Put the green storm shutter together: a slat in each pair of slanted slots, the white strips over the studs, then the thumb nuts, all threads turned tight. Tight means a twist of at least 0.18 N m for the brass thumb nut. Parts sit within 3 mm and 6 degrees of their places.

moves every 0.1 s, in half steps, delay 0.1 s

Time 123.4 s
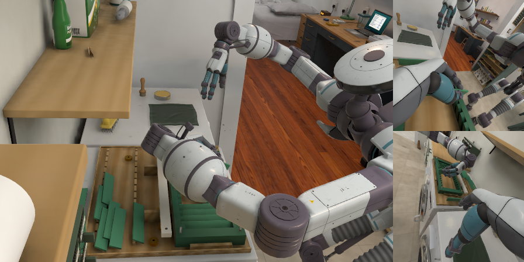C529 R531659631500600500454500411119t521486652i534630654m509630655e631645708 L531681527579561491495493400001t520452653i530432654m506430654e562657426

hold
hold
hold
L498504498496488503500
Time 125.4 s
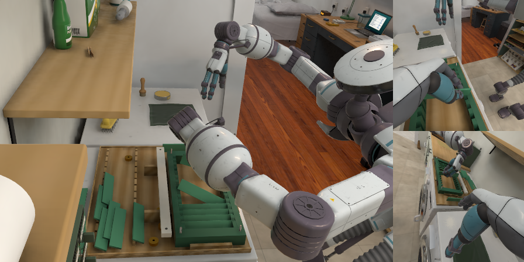C529 R531659631500600500454500411119t521486652i534630654m509630655e631645708 L530683527544589493510487401000t521452653i530432654m506430655e570645414

hold
hold
L500504498503500508500
L502502496504500519500
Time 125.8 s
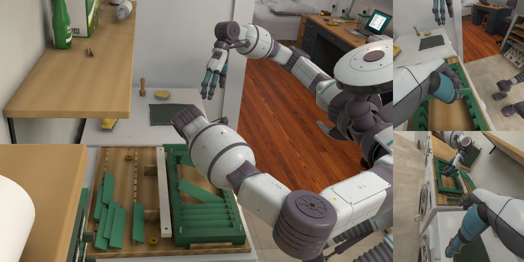C529 R531659631500600500454500411119t521486652i534630654m509630655e631645708 L530683527540591492511487401000t521452653i530432654m505430655e570644413

L505500495503500523500
L504500497504500521500
L502502496504498521500
L500502498504498521500e521490476
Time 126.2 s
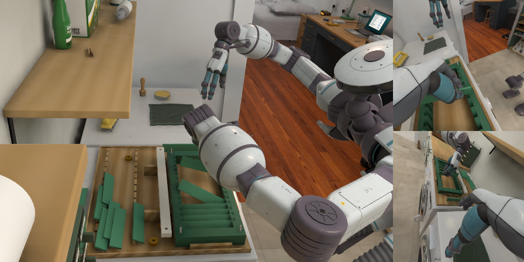C529 R531659631500600500454500411119t521486652i534630654m509630655e631645708 L530683526526596495513492401000t521452653i529432654m505430654e574644408

L502502496504498521500
L504500497503498523500
L504502497503498523500
L502500496504500521500
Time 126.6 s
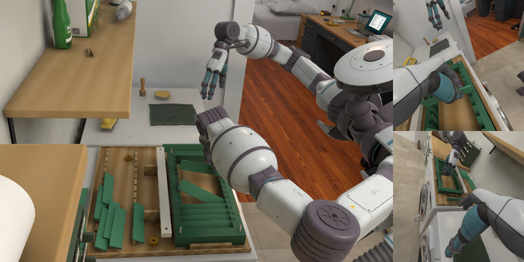C529 R531659631500600500454500411119t521486652i534630654m509630655e631645708 L530684526510599498516496401000t521452653i529432654m505430654e578642403

L502502496504498521500
L502502498504498521500
L504502498502498520500
L504500497502498520500e521494480
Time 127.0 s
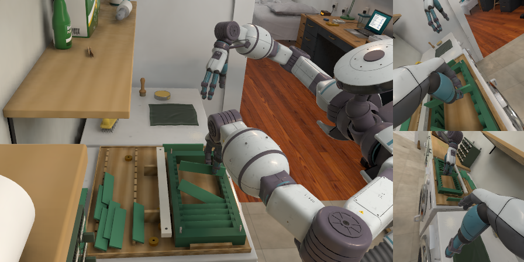C529 R531659631500600500454500411119t521486652i534630654m509630655e631645708 L529684525495600500517501401000t521452653i529432654m505430654e583643399

L502490498
L500482500502500504500
L500486500
L500494500
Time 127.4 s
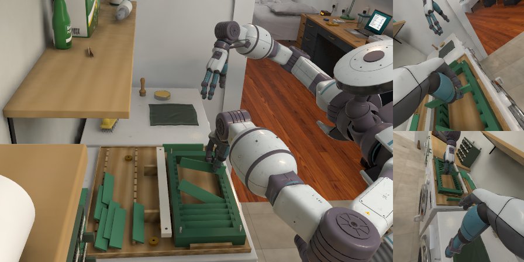C529 R531659631500600500453500411119t521486652i534630654m509630655e631646708 L529682525487599501517503402000t522452653i529432654m505431654e585641397

hold
hold
hold
L492476499500500496500t502476490i500514494
L480456500501500494500
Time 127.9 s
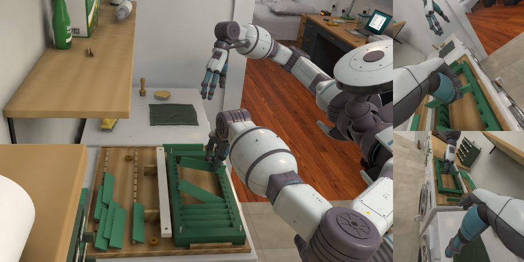C529 R531659631500600500454500411119t521486652i534630654m509630655e631646708 L529681525487599501517503402000t522452653i529432654m505431654e585641397

L447464508501500492500e472482529
L416486514501500492500e456494545
L397496518501502490500e447506556
L395502517501502490500e446510560
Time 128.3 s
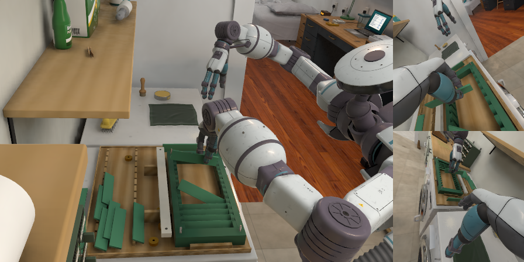C529 R531658631500600500453500411119t521486652i534630654m509630655e631645708 L519674526492600502517503402000t522452653i530432654m505430654e580638403

L395502515501500492500e448506564
L397500516501500494500e452508565
L397498518501500494500e449510574
L397502518501500494500e452508577
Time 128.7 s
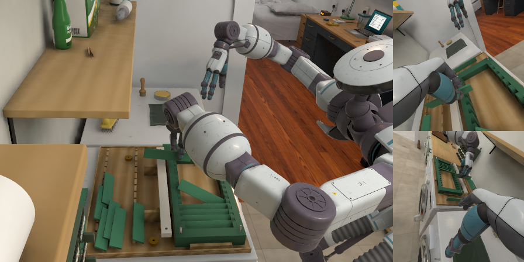C529 R531659631500600500454500411119t521486652i534630654m509630655e631645708 L497674530500600503516503401000t522452653i530432654m505430654e568640417

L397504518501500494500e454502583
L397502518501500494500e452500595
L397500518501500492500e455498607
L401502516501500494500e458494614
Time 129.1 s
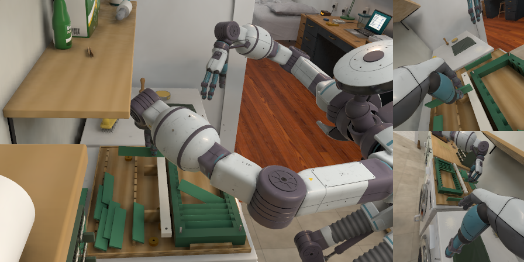C529 R531659631500600500454500411119t521486652i534630654m509630655e630646708 L475674534507600505516503401000t522452653i530432654m505430654e557642436

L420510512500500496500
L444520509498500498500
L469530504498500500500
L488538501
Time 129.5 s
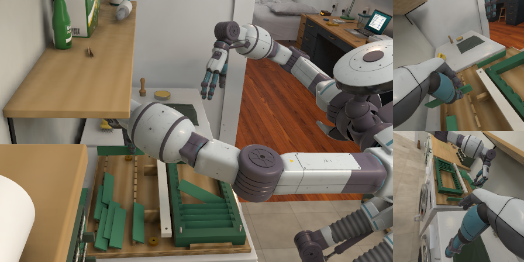C529 R531659631500600500454500411119t521486652i534630654m509630655e630646708 L457677537512599506516504401000t522452653i530432654m505430654e549642458

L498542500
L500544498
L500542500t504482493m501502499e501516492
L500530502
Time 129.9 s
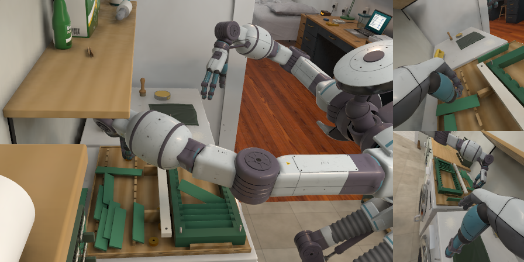C529 R531659631500600500454500411119t521486652i534630654m509630655e631646708 L456685537512599505516503401000t520445651i530434653m506436652e549647460

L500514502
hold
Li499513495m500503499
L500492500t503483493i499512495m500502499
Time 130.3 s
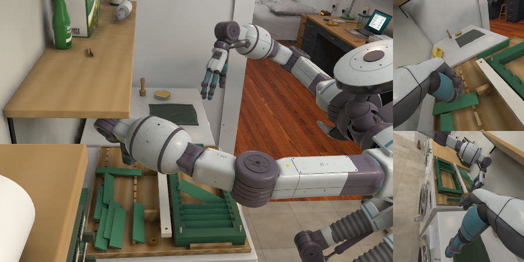C529 R531659631500600500454500411119t521486652i534630654m509630655e631645708 L456689537512599505516503401000t521445651i530434653m506435652e549648459

L500470500496502503500t502494496i499504498m500498500
L512450501491506505500t501510500i500493500m499491501
L546448500487508508500t500519502i501487502
L577460493487508510500i500488502m500489502e522466418
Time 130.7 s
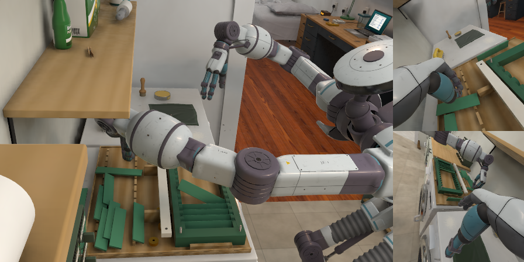C529 R531659631500600500454500411119t521486652i534630654m509630655e631645708 L457684537510600502514501401000t521446651i530432653m506433652e549645459

L594478485487510508500e534470403
L603490484487510508500m500496501e533476411
L604498487487508506500t500501500e534482420
L604494490487508506500i500501500e535478430
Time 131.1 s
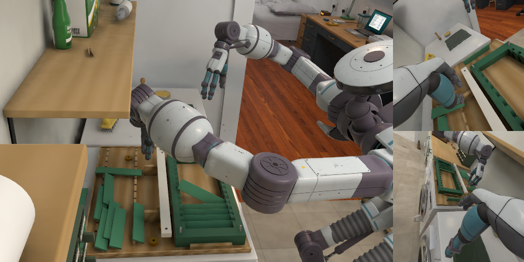C529 R531659631500600500454500411119t521486652i534630654m509630655e631646708 L476679535501600490507490401021t521463653i530421655m506422654e555638440

L606496489487510506500t500499500e534478438
L606494489487510506500t501499500e533474446
L604492487487508506500e532472452
L604492487487508506500e532472455
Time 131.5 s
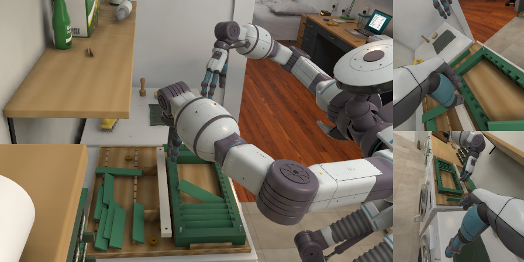C529 R531659631500600500454500411119t521486652i534630654m509630655e631645708 L498677532493598481502481402021t521463653i530421655m506422654e563633426

L605490485487508506500e531472459
L603488482487508506500e531472463
L603484480487508506500e530468469
L603482480485510506500e530468469
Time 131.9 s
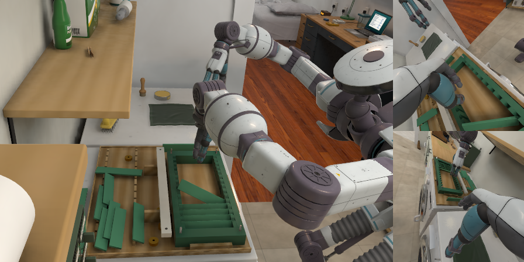C529 R531659631500600500454500411119t521486652i534630654m509630655e631645708 L520675528485595471498471404020t521463653i530422655m506422654e570627417

L602484476485510508500e529466477
L586488470483510508500e529466477
L541502459481512510500
L494520449478512511500
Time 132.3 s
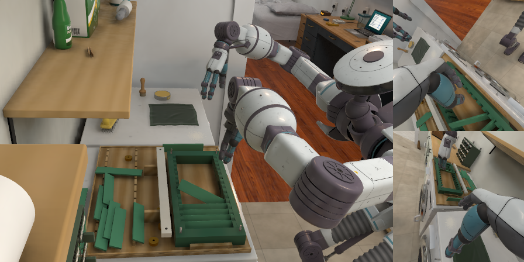C529 R531659631500600500454500411119t521486652i534630654m509630655e631646708 L541672522475589462493460409020t521463653i530422655m506422654e577619411

L450532448481510510500
L429536457485510508500e496514500
L436538466489506507500e496516498
L453536472491504505500e496514500
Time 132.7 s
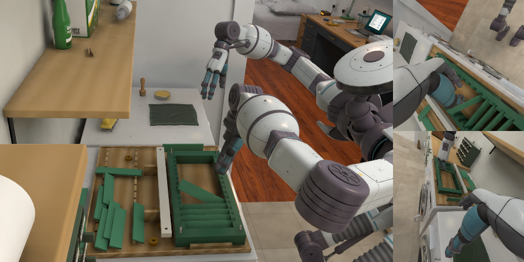C529 R531659631500600500454500411119t521486652i534630654m509630655e631646708 L533677511465581453489447416020t522463653i530422655m506422654e578621409

L470536478e498516496
L484532484
L493520491
hold
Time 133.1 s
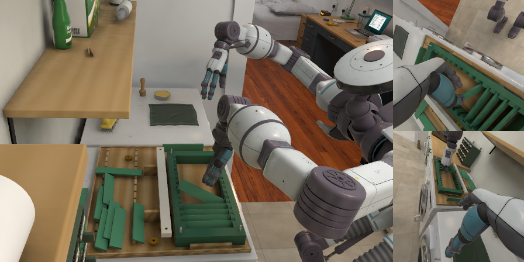C529 R531659631500600500454500411119t521486652i534630654m509630655e631645708 L525685506463579451489444418020t522463653i530422655m506422654e578624408

hold
hold
hold
L495510493500502500500
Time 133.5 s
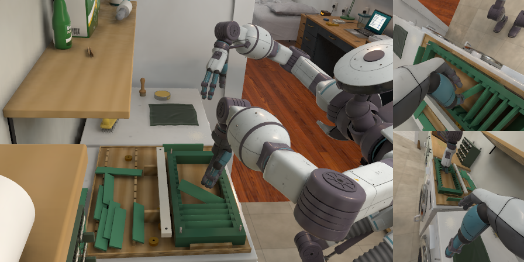C529 R531659631500600500454500411119t521486652i534630654m509630655e631645708 L525686506462579451489444418020t522463653i530422655m506422654e578625408

L490522487
L488524484
L490518487
L495510493
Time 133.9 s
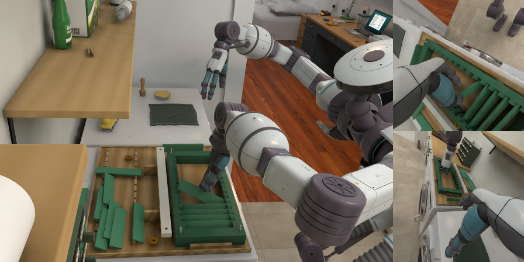C529 R531659631500600500454500411119t521486652i534630654m509630655e631645708 L523689504462579451489444418020t522463653i530422655m506422654e578627406

hold
L500500500
hold
Lt500499500i500503499m500502500
Lt500496500i500506499m500505500
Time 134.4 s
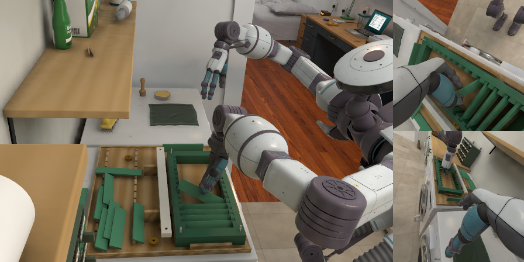C529 R531659631500600500454500411119t521486652i534630654m509630655e631645708 L522690503462579451489444418020t522463653i530422655m506422654e579628406

hold
Lt500496500i500504500m500505500
Lt500496500i500503500m500505500
Li500504500m500505500
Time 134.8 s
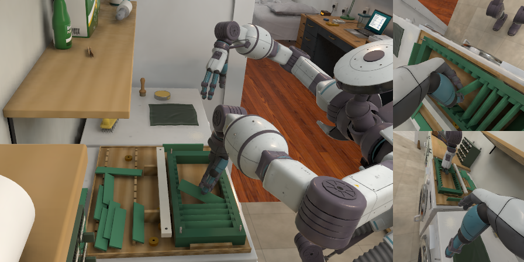C529 R531659631500600500454500411119t521486652i534630654m509630655e631645708 L522690503462579451489444418010t522458653i530428654m506428654e579628406

Lt500496500i500504500m500505500
Lt500496500i500504500m500505500
Lt500501500i500504500m500505500
Lt500496499i499502499m500502499
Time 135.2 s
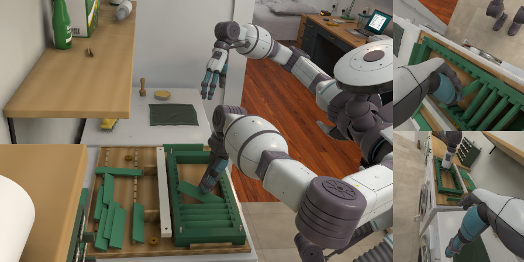C529 R531659631500600500454500411119t521486652i534630654m509630655e631645708 L522690503462579451489444418003t522456654i530431655m505432655e579628406

Lt501487495i499507497m501504497
Lt502476492i499511495m501505496
Lt502475490i500513494m501507496
Lt502477491
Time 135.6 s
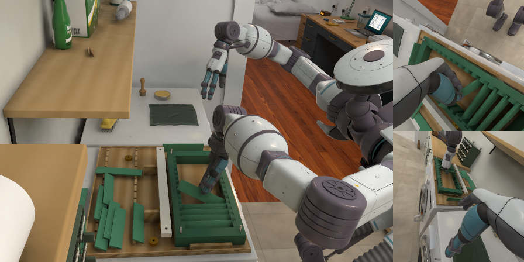C529 R531659631500600500454500411119t521486652i534630654m509630655e631645708 L522690503462579451489444418001t522454653i530433654m506433654e579628406

Li499514494m500508496
Lt502478492
L500498500
L493490505
L489482511
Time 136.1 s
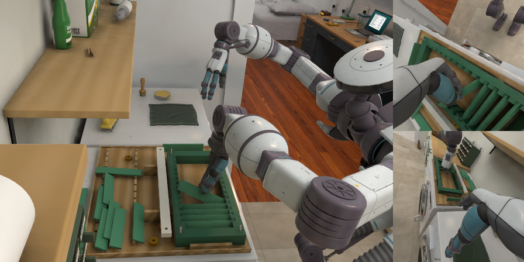C529 R531659631500600500454500411119t521486652i534630654m509630655e631645708 L522690503462579451488444418000t521453653i529433654m505433654e579628406

L488480513500496498500
L491482509503492494500
L493482505503484490500e492484515
L494480503504476486500
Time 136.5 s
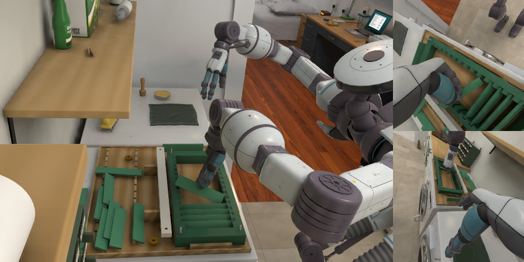C529 R531659631500600500453500411119t521486652i534630654m509630655e631645708 L520686505465580451490445417000t522453653i529432654m505433654e577626408

L493478505506470483500
L491478505506468483500
L492484501504470482500
L494488499504472484500
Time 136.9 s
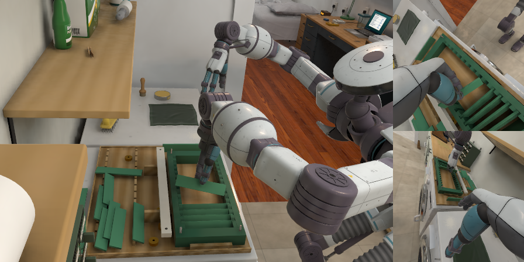C529 R531659631500600500453500411119t521486652i534630654m509630655e630646708 L520682506485585449501449414000t522453653i529432654m505433654e575624412

L496494498503478488500
L499502494503486492500
L503514488502494496500e507504489
L504522484
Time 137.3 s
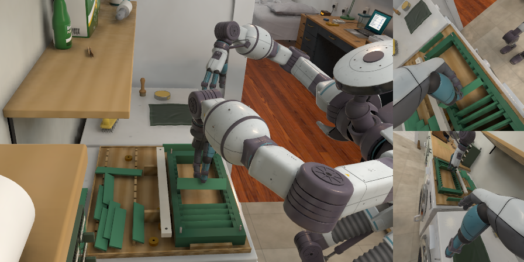C529 R531659631500600500454500411119t521486652i534630654m509630655e630646708 L520681505502587450510450414000t522453653i529432654m505433654e574625413

L503514488500500500500
hold
L500500500
hold
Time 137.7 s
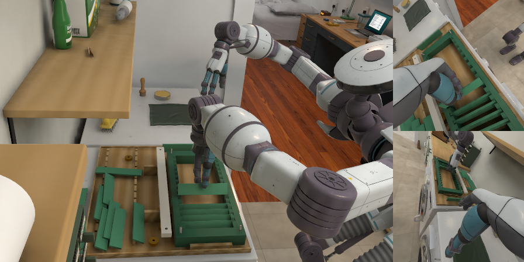C529 R531659631500600500454500411119t521486652i534630654m509630655e631645708 L520684503503587451511451414000t522453653i529432654m505433654e575626411

hold
hold
L500500502498504500500
L502502504496508500500
L502502504496508500500
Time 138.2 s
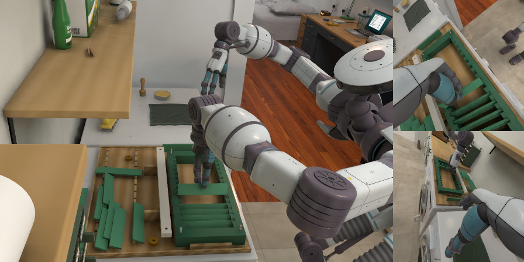C529 R531659631500600500454500411119t521486652i534630654m509630655e631645708 L520684503502587450510450414000t522453653i529432654m505433654e575626411

L502504502496508500500
L500506498
L500508496
L502508496
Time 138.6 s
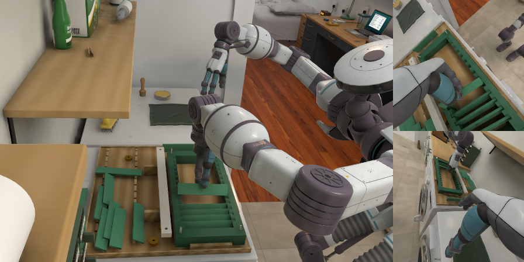C529 R531659631500600500454500411119t521486652i534630654m509630655e631645708 L520685503500585448505448415000t522453653i529432654m505433654e574626412

L506506497
L503508494500498498500
L499512490500496496500
L497516488501496494500
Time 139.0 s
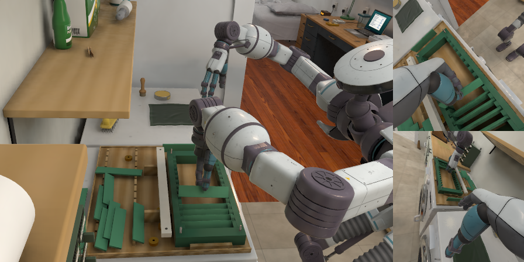C529 R531659631500600500454500411119t521486652i534630654m509630655e631645708 L521686502501585448505448415000t521453653i529432654m505433654e574627411

L498518486
L500518486
L501518488e507506489
L501516488t501478491e507502491
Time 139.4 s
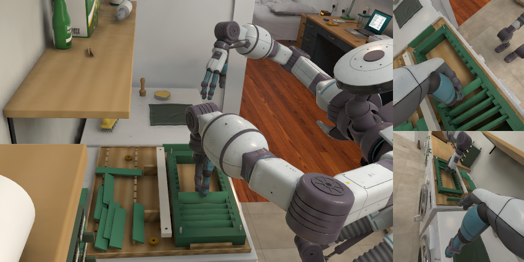C529 R531659631500600500454500411119t521486652i534630654m509630655e631645708 L521690499504585448505448415000t521453653i529432654m505433654e575629410

L501516490e505506493
L501510494e502504496
hold
hold
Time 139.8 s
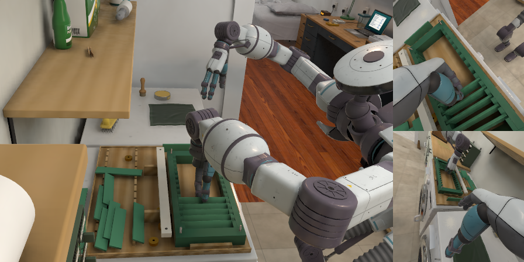C529 R531659631500600500454500411119t521486652i534630654m509630655e631646708 L521693497504585448505448415000t521453652i529433654m505433654e576630408

hold
Lt501483494i500510496m501506497
Lt500494498i500504499m500502499
Lt500501500i500499500m500499500
hold
Li500499500m500499500
Lt500500499i500499500m500499500
Lt500502500i500497500m500497500
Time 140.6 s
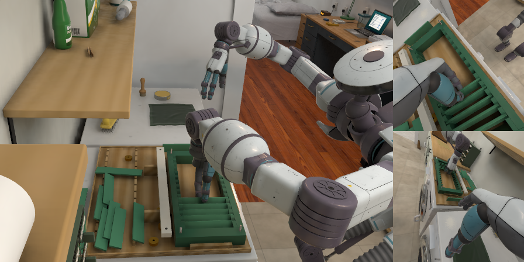C529 R531659631500600500454500411119t521486652i534630654m509630655e631646708 L521693497504585448505448415004t521456653i529431654m505431654e576630408

Lt500505500i500494500m500493500
Lt500506500m500493500
Lt500503500i501496500
L500498500
L499482512
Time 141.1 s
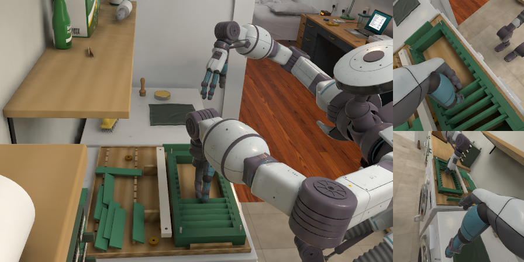C529 R531659631500600500454500411119t521486652i534630654m509630655e631646708 L521693497504585448505448415016t521461653i529425654m505424654e576630408

L497462524502500500500
L495444526508498501500
L495436528514498502500e501476506
L488456551518498502500e490486517
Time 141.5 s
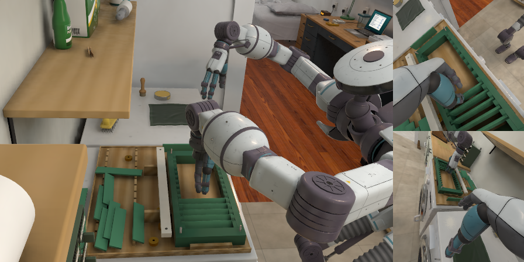C529 R531659631500600500454500411119t521486652i534630654m509630655e631646708 L521686501504587450506450413016t521461653i530424654m505424654e575628410

L480484580520498502500e474504531
L476502594522498501500e465522540
L476504598522498501500e467520540
L476504596522498503500e466518544
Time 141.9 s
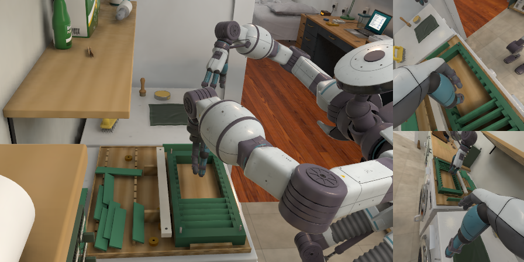C529 R531659631500600500453500411119t521486652i534630654m509630655e631645708 L517680517503593464508463407016t521461653i530424654m505424654e570628416

L478500594522498505500e469522543
L478504594524498505500e471530539
L476502596524498503500e473524541
L476504596522498503500e472526545
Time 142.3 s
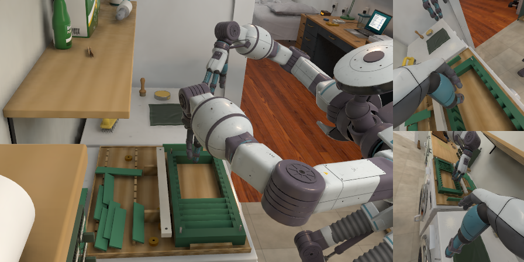C529 R531659631500600500454500411119t521486652i534630654m509630655e631646708 L512680538502598479510479403016t521461653i530424654m505424654e563632426

L476504598522498505500e472526549
L478504598524498505500e474530547
L478506594524496503500e476532545
L479510588522496503500e478532546
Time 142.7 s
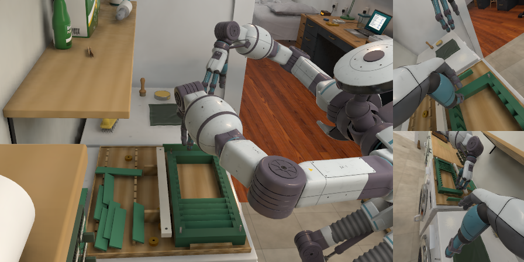C529 R531659631500600500454500411119t521486652i534630654m509630655e631645708 L507681560501600495511495401016t521461653i530424654m505424654e557637437

L480516578520498504500e483536538
L488528551514500504500e489534525
L495538524
L499528506
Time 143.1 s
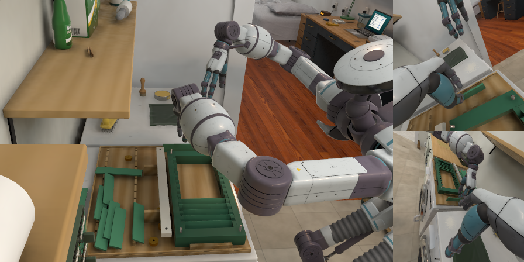C529 R531659631500600500454500411119t521486652i534630654m509630655e631645708 L503684577499600507513507401016t521461653i530424654m505424654e553644445

hold
hold
hold
hold
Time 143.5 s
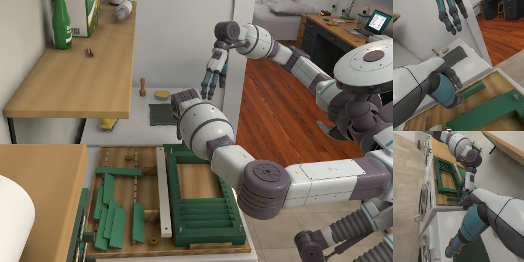C529 R531659631500600500454500411119t521486652i534630654m509630655e631645708 L503688577499600508513508401016t521461653i530424654m505424654e553646446

hold
L502508500
L502518500
L502528500
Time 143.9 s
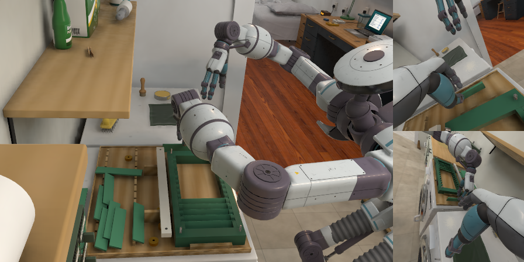C529 R531659631500600500454500411119t521486652i534630654m509630655e631645708 L503689578499600508513508401016t521461653i530424654m505424654e553646446

L502530500
L500520500
hold
L500500500
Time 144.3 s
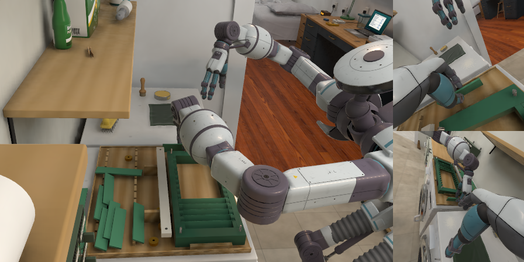C529 R531659631500600500454500411119t521486652i534630654m509630655e631645708 L503694578499600508513508401016t521461653i530424654m505424654e553650445

hold
Lm501501500
Lt500497501i500503501m501505501
Lm500505501
Lt500496500i500504500m500505500
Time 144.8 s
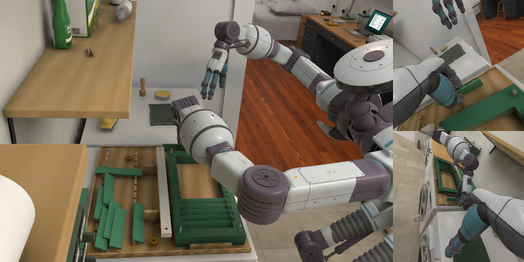C529 R531659631500600500454500411119t521486652i534630654m509630655e631645708 L503694578499600508513508401015t521460653i530424654m506425655e553650445

Lt500495500i500506500m500506499
Lt500495500i500506500m500506500
Lt500496500i500505500m500506500
Lt500499499i500502499m500501499
